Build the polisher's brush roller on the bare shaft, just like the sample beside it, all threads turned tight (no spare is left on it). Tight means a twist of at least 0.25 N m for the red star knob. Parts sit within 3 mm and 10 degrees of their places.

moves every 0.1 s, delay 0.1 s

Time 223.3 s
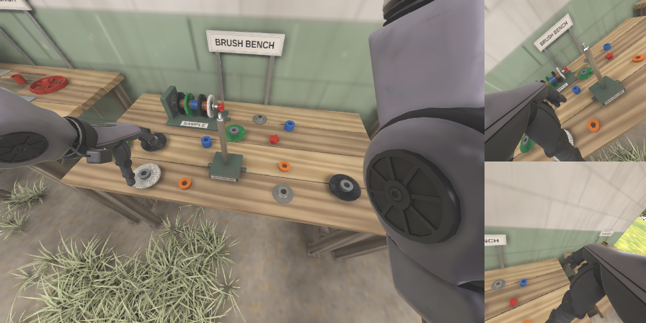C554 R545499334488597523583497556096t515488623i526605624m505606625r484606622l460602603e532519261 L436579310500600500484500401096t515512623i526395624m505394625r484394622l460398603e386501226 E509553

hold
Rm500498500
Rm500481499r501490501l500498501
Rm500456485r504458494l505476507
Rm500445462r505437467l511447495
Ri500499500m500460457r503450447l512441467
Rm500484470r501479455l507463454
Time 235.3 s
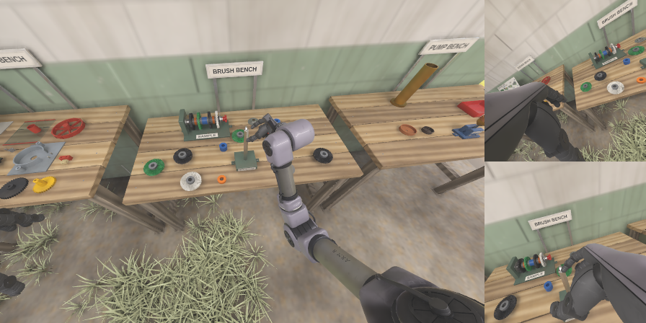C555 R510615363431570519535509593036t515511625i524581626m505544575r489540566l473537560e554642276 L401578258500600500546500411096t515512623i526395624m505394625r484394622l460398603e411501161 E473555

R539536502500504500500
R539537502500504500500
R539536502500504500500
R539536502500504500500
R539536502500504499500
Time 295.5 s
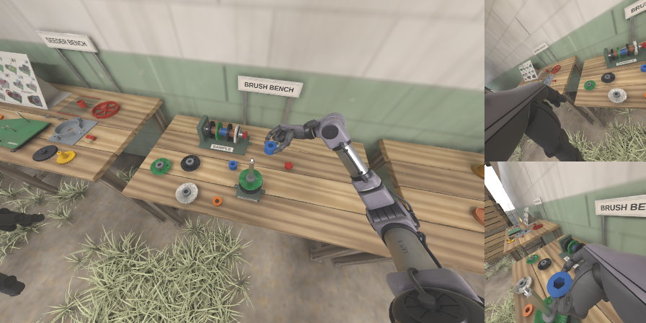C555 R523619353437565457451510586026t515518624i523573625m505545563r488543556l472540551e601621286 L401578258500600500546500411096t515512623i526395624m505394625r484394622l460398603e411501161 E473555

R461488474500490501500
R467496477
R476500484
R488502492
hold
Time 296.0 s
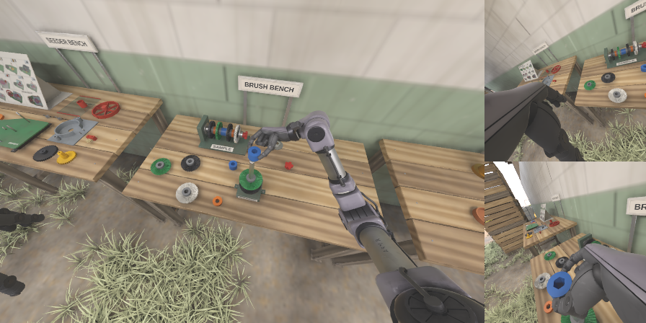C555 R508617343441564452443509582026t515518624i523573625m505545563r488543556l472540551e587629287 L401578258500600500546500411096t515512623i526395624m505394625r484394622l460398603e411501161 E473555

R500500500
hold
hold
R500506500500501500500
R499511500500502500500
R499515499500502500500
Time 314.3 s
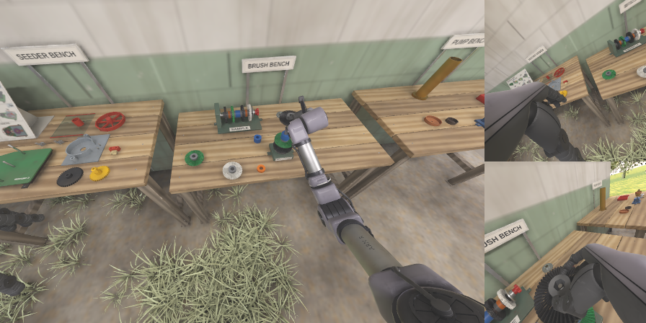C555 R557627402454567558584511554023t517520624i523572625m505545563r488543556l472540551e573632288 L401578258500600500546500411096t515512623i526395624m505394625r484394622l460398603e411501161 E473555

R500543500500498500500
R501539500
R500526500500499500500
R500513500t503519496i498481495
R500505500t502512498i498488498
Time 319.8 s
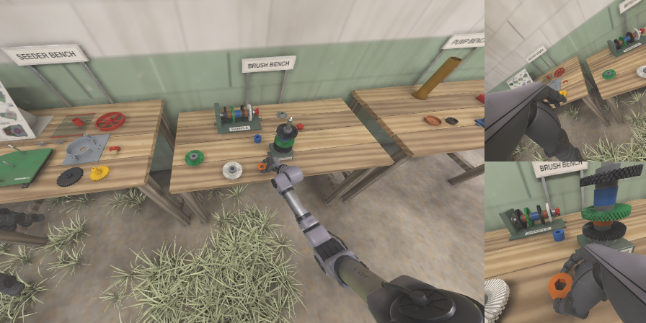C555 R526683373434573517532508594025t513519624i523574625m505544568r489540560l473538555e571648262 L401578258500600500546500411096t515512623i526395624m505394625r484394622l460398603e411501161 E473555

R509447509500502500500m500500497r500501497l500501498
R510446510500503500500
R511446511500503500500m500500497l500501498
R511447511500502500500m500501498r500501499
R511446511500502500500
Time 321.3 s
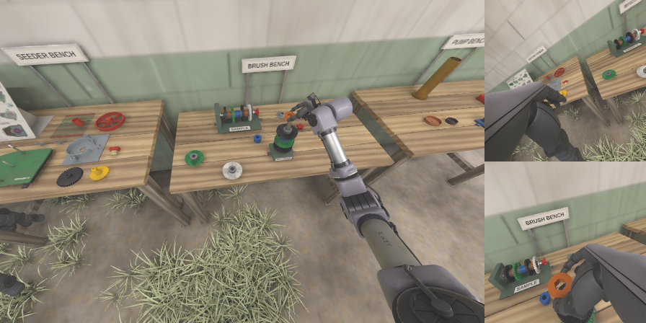C555 R555619401436573523542508590026t514519624i523574625m505545563r488543556l472540551e589619294 L401578258500600500546500411096t515512623i526395624m505394625r484394622l460398603e411501161 E473555

R504502504
hold
hold
hold
hold
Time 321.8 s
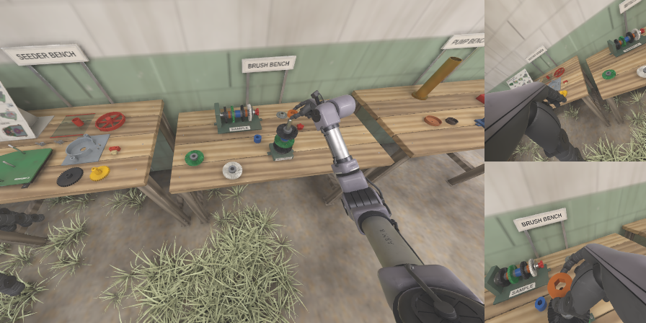C555 R557620403436573524543508590026t515518624i523574625m505545563r488543556l472540551e589619295 L401578258500600500546500411096t515512623i526395624m505394625r484394622l460398603e411501161 E473555

hold
R500505500499499500500
R500510501498497500500
R500513501
R500513501
R500514500
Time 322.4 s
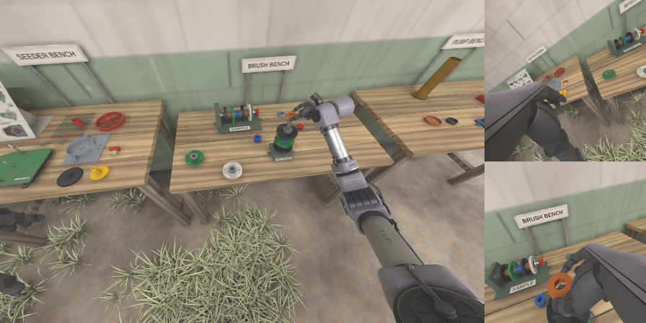C555 R557624403435573521540509591026t515518624i523574625m505545563r488543556l472540551e588620294 L401578258500600500546500411096t515512623i526395624m505394625r484394622l460398603e411501161 E473555

R500516500
R500525500
R500533500
R500532499
R500525499
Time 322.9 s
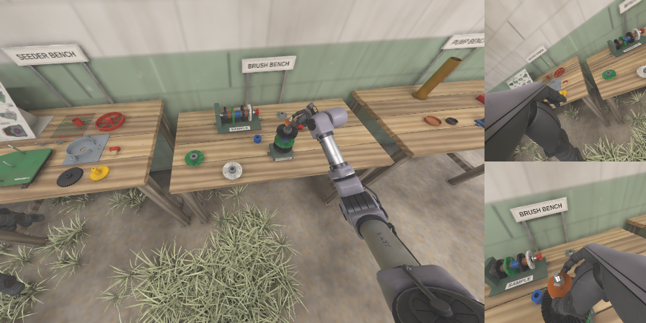C555 R557637403435574521540510591026t515518624i523574625m505545563r488543556l472540551e587624291 L401578258500600500546500411096t515512623i526395624m505394625r484394622l460398603e411501161 E473555

R500514500
R500505500
hold
hold
Rt502513498i499489498
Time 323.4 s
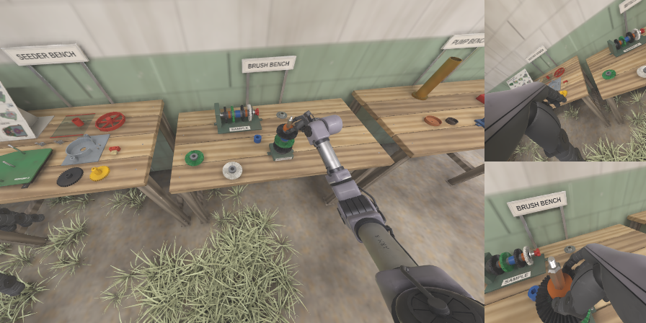C555 R557642403436573521540509591026t515518625i523574625m505545563r488543556l472540551e587625290 L401578258500600500546500411096t515512623i526395624m505394625r484394622l460398603e411501161 E473555

R502499500t500501500i500499500
R508495498t500499500i500501500
R515489493500499500500
R520483482t500499500i500501500
R519481469500498501500t500496500i500503500m500499503r500499503l500499502
R508487456500496502500t500494500i501507500m500499506r500497506l500499504
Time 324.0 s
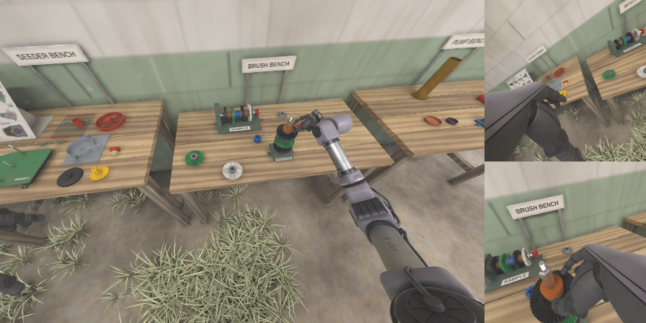C555 R564636396435573520539509591030t515516625i523577625m505545563r488543556l472540551e602622285 L401578258500600500546500411096t515512623i526395624m505394625r484394622l460398603e411501161 E473555

R493496450500494502500i500505500m500500506r500497507l500499504
R477505450500492502500m500500506r500498506l500499505
R468513458500492502500m500500505r500500504l500499504
R460520471500493503500m500499504l500499503
R454526482500493503500r500500502l500500502
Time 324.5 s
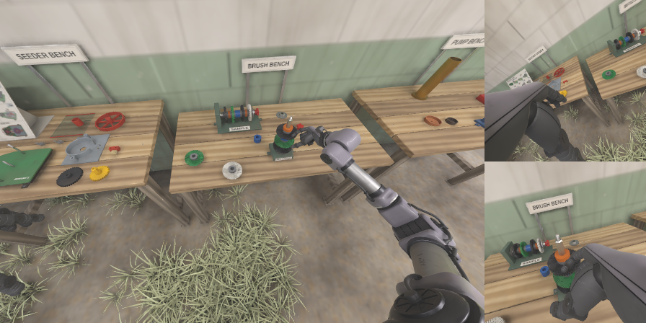C555 R553639373431571513528510595036t515511625i524581625m505544573r489540565l473538558e616621271 L401578258500600500546500411096t515512623i526395624m505394625r484394622l460398603e411501161 E473555

R451529492500493502500l500500501
R452529497501494501500m500500501
R453530499501494501500
R452531499500494502500
R452531499500495502500
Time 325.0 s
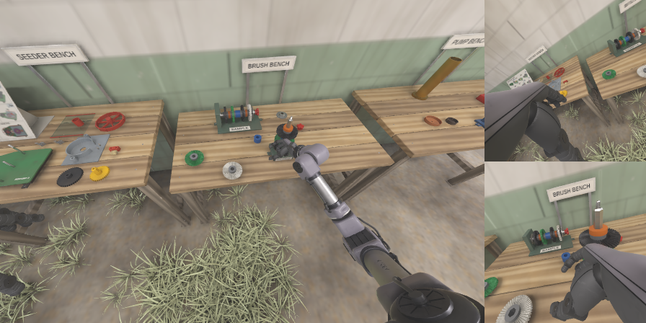C555 R527655370428569505517510598036t515511625i524581625m505543574r489540566l473538559e585642268 L401578258500600500546500411096t515512623i526395624m505394625r484394622l460398603e411501161 E473555

R452530499501495501500
R453530499501495501500
R455529499500495501500
R464523499500496501500
R473517500501497501500
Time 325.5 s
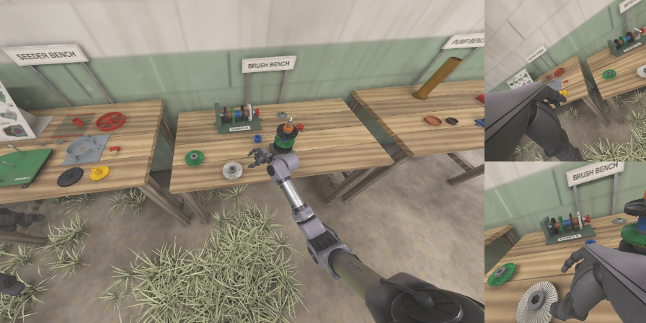C555 R503670370426567499507510599036t515511625i524581625m505543574r489540566l473538559e561647267 L401578258500600500546500411096t515512623i526395624m505394625r484394622l460398603e411501161 E473555

R486510500
hold
hold
hold
hold
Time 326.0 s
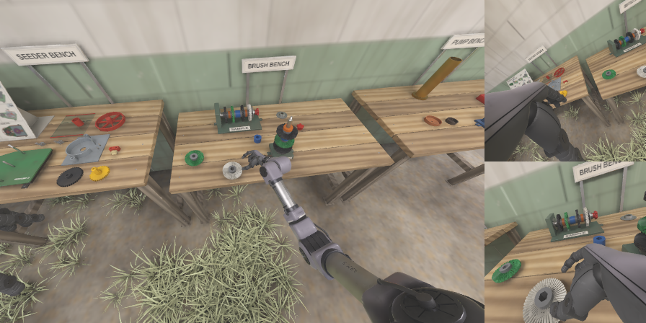C555 R500672370426567499506509599036t515511625i524581625m505543574r489540566l473538559e557647267 L401578258500600500546500411096t515512623i526395624m505394625r484394622l460398603e411501161 E473555

hold
R491507499t500503500i500498500
R480514499i500496500
R470520498t500510499i499489499m500500498r500500498l500500498
R468524498500499500500t500501500i500499500m500501500r500500499l500500501
R476523499r500500501l500500501
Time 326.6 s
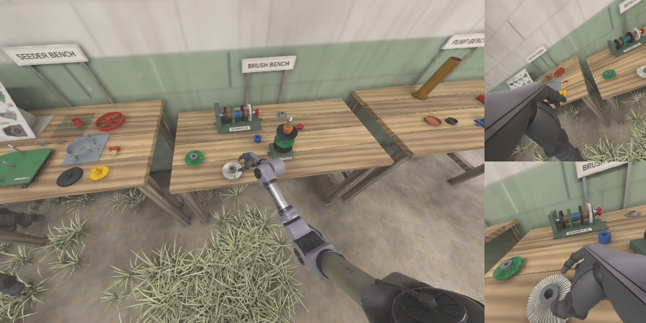C555 R491679369426567498506509599026t515517624i523574625m505543573r489540565l473538558e548646267 L401578258500600500546500411096t515512623i526395624m505394625r484394622l460398603e411501161 E473555

R485519499m500500501r500500501
R493510500
R498504500i500501500
hold
hold
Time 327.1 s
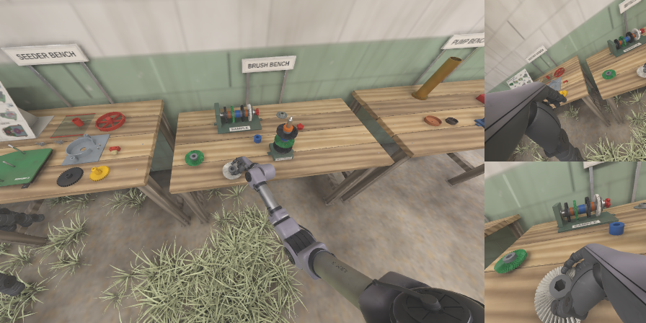C555 R485685369426567498505509599032t515514625i523579625m505544574r489540566l473538560e544645267 L401578258500600500546500411096t515512623i526395624m505394625r484394622l460398603e411501161 E473555

R501501499t500504500i500497500
R501502499t500508500i500493500
R500502500t499511500i499490500
Rt499505499i500496499
Rt499512497i499489497m500500497r500500498l500500498
Rt500521495i498482495r500500497
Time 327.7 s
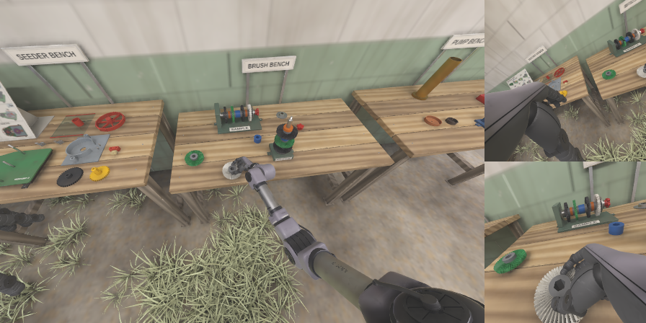C555 R485685369426567498505509599025t516518625i523573625m505544574r489540566l473538560e544645267 L401578258500600500546500411096t515512623i526395624m505394625r484394622l460398603e411501161 E473555

Rt500522495i498480495m500500497r500500497l500500497
R501499499t501523494i499479494m500500497r500500497
R501488500500501500500t501524494i498479494m500500497r500500497l500500498
R503475501500502500500m500500497r500500497l500500498
R511462505500506500500t505519496i499482495m500500497r500500497l500500498
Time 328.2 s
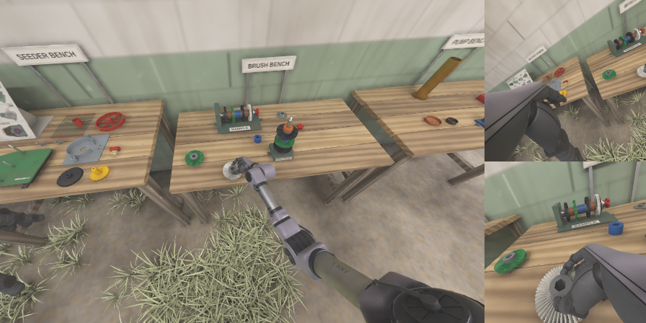C555 R485682369426567499506509599022t513520624i523572625m505544569r489540561l473538556e545646267 L401578258500600500546500411096t515512623i526395624m505394625r484394622l460398603e411501161 E473555

R520457509500510500500t506517497i499484496m500500497r500501497l500500498
R527457511500514500500t506519496i499482495m500500497l500501498
R531459513500517500500t504522495i498479495m500500497r500501498l500501498
R532461513500518500500t503523494i498478494m500501498r500501498l500501498
R532460514500518500500m500501498
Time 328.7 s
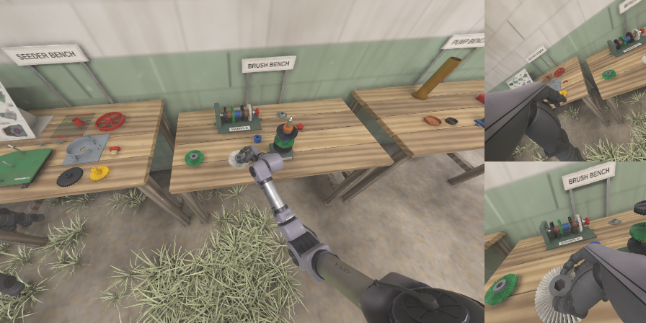C555 R498661374427567516529509595023t515520624i523572625m505544564r488541557l473539553e549646267 L401578258500600500546500411096t515512623i526395624m505394625r484394622l460398603e411501161 E473555

R532461514500517500500t504523494r500502499l500501499
R532460514500517500500
R531461514500518500500
R531461514500518500500t506523494l500501499
R531460514501517499500
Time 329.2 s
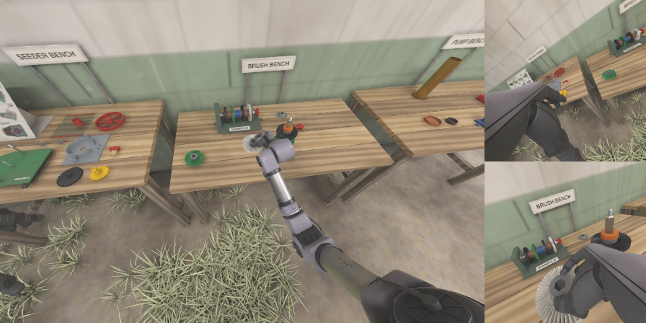C555 R515640382436567538558510581023t514521624i523572625m505545563r488543556l472540551e552643274 L401578258500600500546500411096t515512623i526395624m505394625r484394622l460398603e411501161 E473555

R532460515500518499500
R531461515500518500500
R532462515500517500500
R535468516500515500500
R539474519500512500500
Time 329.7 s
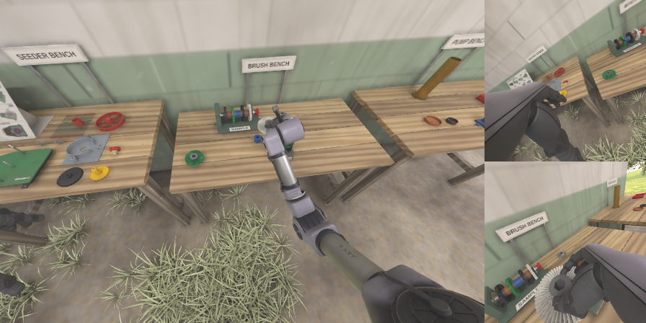C555 R533619391451567556580509559023t516520624i523572625m505545563r488543556l472540550e554634287 L401578258500600500546500411096t515512623i526395624m505394625r484394622l460398603e411501161 E473555

R543486521500507499500
R544497521500503499500
R537502517
R526502512
R514501507
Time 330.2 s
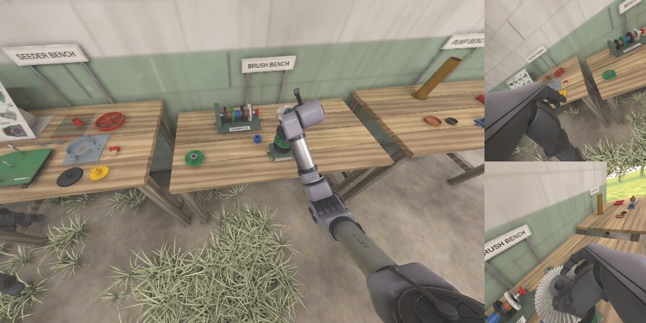C555 R554615401457567560585509551023t516520624i523572625m505545563r488543556l472540550e569628293 L401578258500600500546500411096t515512623i526395624m505394625r484394622l460398603e411501161 E473555

hold
hold
hold
hold
hold
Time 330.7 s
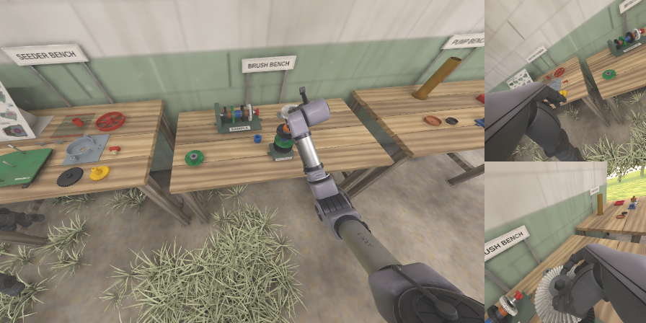C555 R556615402457567560586509551023t516520624i523572625m505545563r488543556l472540550e570627293 L401578258500600500546500411096t515512623i526395624m505394625r484394622l460398603e411501161 E473555

R500504499500501502500
R500509499501502504500
R500512499
R500512499
R500511500
R500513500
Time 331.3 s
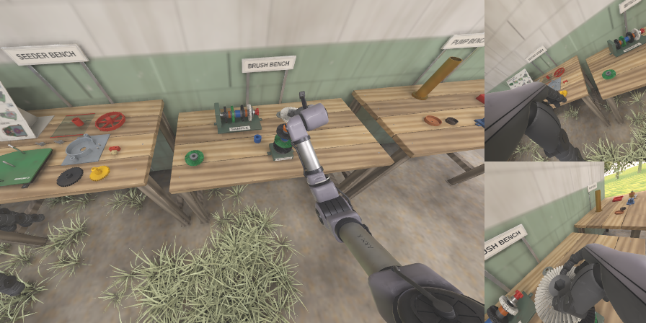C555 R556620402456565562586511550023t516520624i523572625m505545563r488543556l472540550e571630291 L401578258500600500546500411096t515512623i526395624m505394625r484394622l460398603e411501161 E473555

R500520500
R500526500
R500526500
R500521500
R500511500
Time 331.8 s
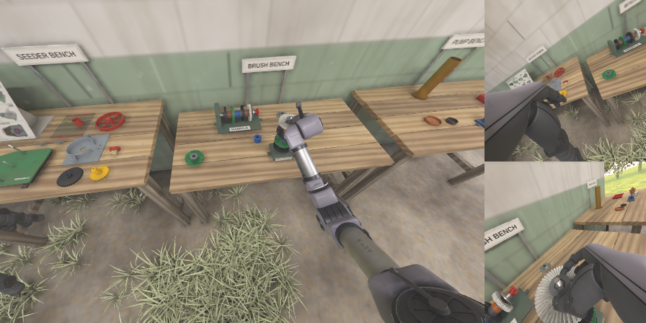C555 R556631402456565562586511550023t516520624i523572625m505545563r488543556l472540550e571633287 L401578258500600500546500411096t515512623i526395624m505394625r484394622l460398603e411501161 E473555

Rt505523495i498477493
hold
hold
Rt502512498i499488497
R501500498t499500500i500500501
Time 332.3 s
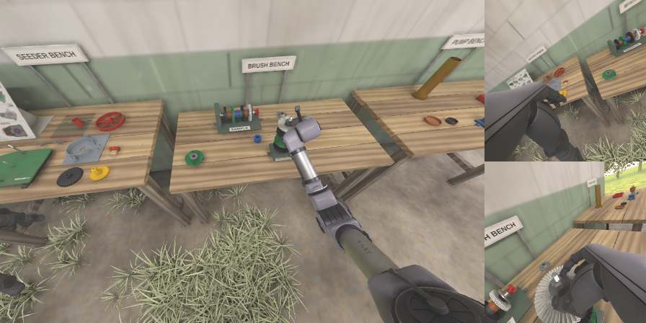C555 R556633402456565562586511550023t517520624i523572625m505545563r488543556l472540550e572634286 L401578258500600500546500411096t515512623i526395624m505394625r484394622l460398603e411501161 E473555

R504496494i500501500
R508492489t500500499
R516490480500499500500t500499499i500500499
R522494473499498500500t500496500i500504500m500499504r500498503l500499503
R524509470499495499500t500493500i501507500m500498507r500499505l500499504
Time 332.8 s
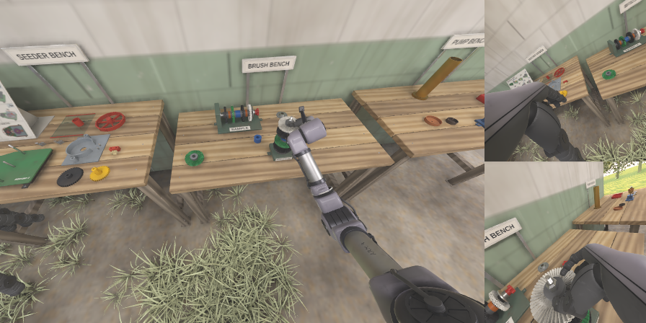C555 R561630396456565562586511550025t516519624i523574625m505545563r488543556l472540551e583634282 L401578258500600500546500411096t515512623i526395624m505394625r484394622l460398603e411501161 E473555

R524526472499492498500t500493500i501507500m500498507r500499505l500499504
R523537476499491498500t499495500m500500506r500499506l500499505
R523540481499490499500m500501505
R522541491499490499500r500499504l500499504
R522544500499490498500l500499502
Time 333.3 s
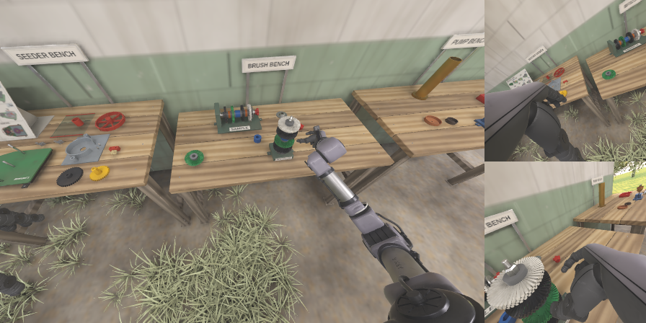C555 R573645383449567553578510562036t515511624i524581625m505543573r489541564l473539558e609630266 L401578258500600500546500411096t515512623i526395624m505394625r484394622l460398603e411501161 E473555

R520544509499491498500
R518543515499491499500
R516541520499491499500
R516539522499492498500
R512532519500494498500
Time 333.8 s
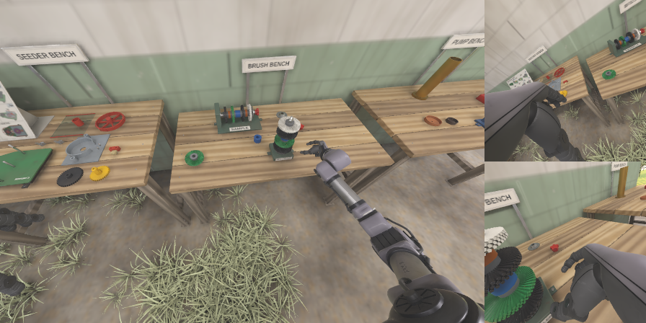C555 R583668389442570543566509574036t515511624i524581625m505544574r489540566l473538559e605632269 L401578258500600500546500411096t515512623i526395624m505394625r484394622l460398603e411501161 E473555

R507522513500496499500
R503512507
hold
R500500501500500499500
hold
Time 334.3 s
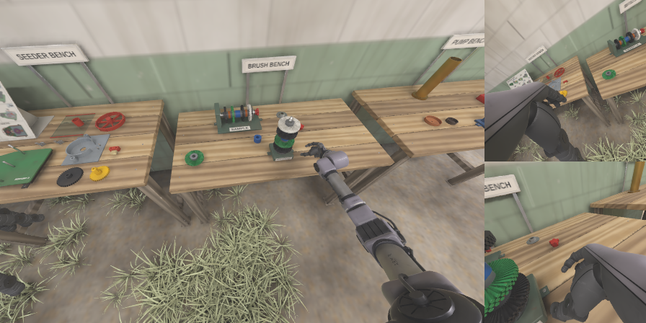C555 R586676394441570540562509578036t515511624i524581625m505544574r489540566l473538559e600632273 L401578258500600500546500411096t515512623i526395624m505394625r484394622l460398603e411501161 E473555

hold
B500499500
B499496502
B498491505
B497485509
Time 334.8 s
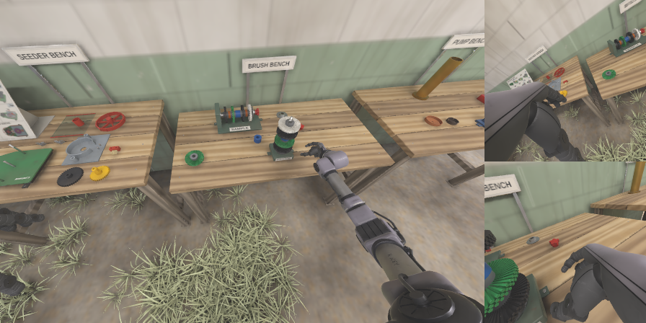C555 R586677394441571540562508578036t515511624i524581625m505544574r489540566l473538559e600632273 L401578258500600500546500411096t515512623i526395624m505394625r484394622l460398603e411501161 E473555

B495478513
B493472517
B492466520
B491461523
B490455527
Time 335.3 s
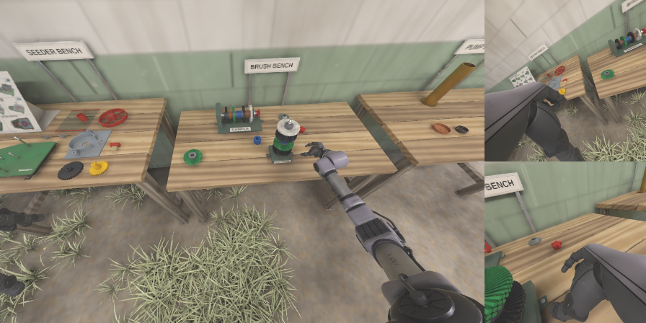C555 R586677394441571540562508578036t515511624i524581625m505544574r489540566l473538559e600632273 L401578258500600500546500411096t515512623i526395624m505394625r484394622l460398603e411501161 E473555

B489449530
B488444533
B488441535
B487438537
B486434538
